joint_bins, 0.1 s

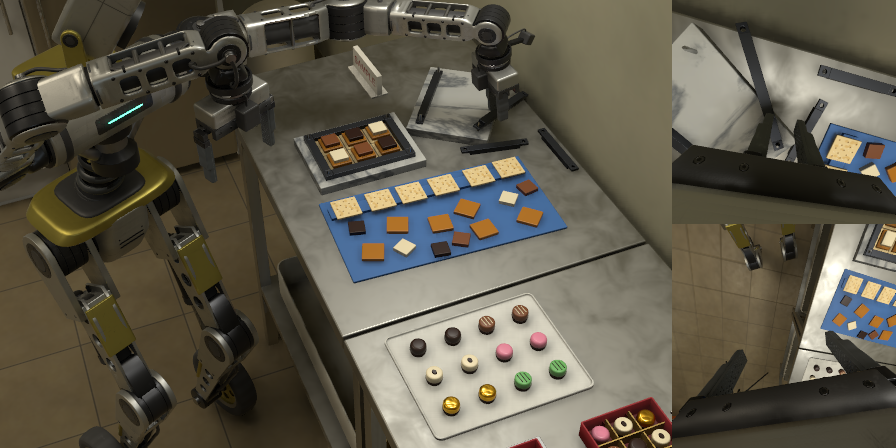R joints 136 4 -105 70 136 -97 63, 402 21 315, 0 0 -100, 0 100 0, 110. L joints 78 70 -68 48 75 -89 -137, 433 655 61, 6 12 -99, 92 -40 0, 30. Torso joints 398. Base. Camera 1409 -709 1329, -53 49 -69, 71 71 -4

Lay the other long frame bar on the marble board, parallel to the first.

128 128 128 128 128 128 128 255 129 128 128 127 124 126 137 70 128 128 128 128
